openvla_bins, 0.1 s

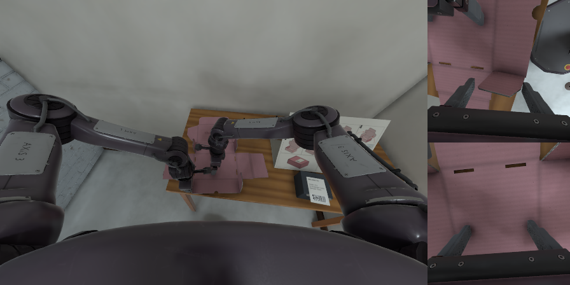R -3 115 769, -12 57 81, -1 -82 57, 99. L -111 177 668, -1 43 90, 1 90 -43, 83. Base. Head 0 55. Camera 711, 0 -57 -82

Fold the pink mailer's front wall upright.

128 128 128 128 128 128 231 128 123 127 128 128 128 190 128 128 128 128 128
